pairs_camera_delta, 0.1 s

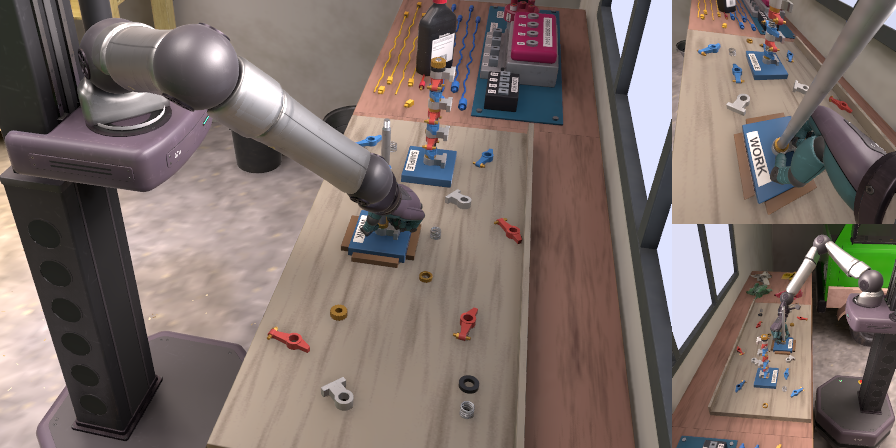R 87 4 1358, -21 60 77, 80 -36 49, 19, tips 17 23 107, 17 71 108, 6 44 74, -10 42 64, -22 40 58. Base. Camera 864, 0 -81 -59

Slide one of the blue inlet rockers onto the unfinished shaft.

position x=+1 y=-9 z=-7 grip=-1 thumb thumb_x=+0 thumb_y=+0 thumb_z=+0 index index_x=+0 index_y=+1 index_z=+0 middle middle_x=+0 middle_y=+0 middle_z=+0 ring ring_x=+0 ring_y=+0 ring_z=+1 little little_x=+1 little_y=+0 little_z=+0 | base forward=+0 left=+0 turn_left=+0.0
